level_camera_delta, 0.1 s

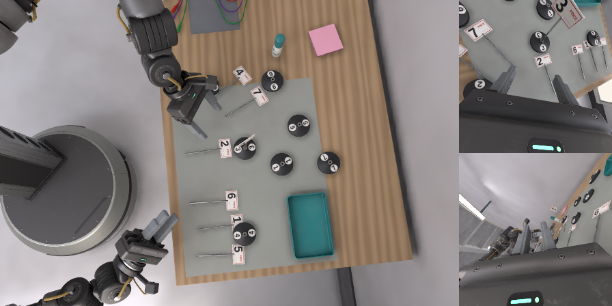R -138 900 -7, 65 -27 71, 56 80 -22, 22. L -52 964 234, 45 80 -38, -41 -20 -89, 76. Camera 1037, 0 99 15, 100 0 0

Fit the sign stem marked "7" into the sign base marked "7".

R500500500 L495499509504483512500
